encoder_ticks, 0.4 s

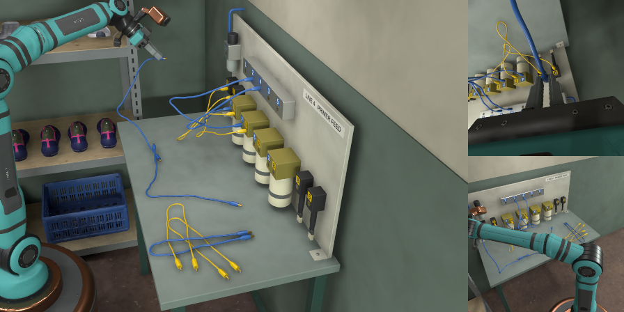R joints -41 1 89 -38 69 64, 662 354 294, 64 -19 -74, 28 96 -1, 11. Camera 278 -1407 983, 31 79 -53, 93 -35 2
1582,2059,3058,1621,2834,2777,11

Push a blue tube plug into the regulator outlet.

1689,2143,2945,1732,2712,2540,0
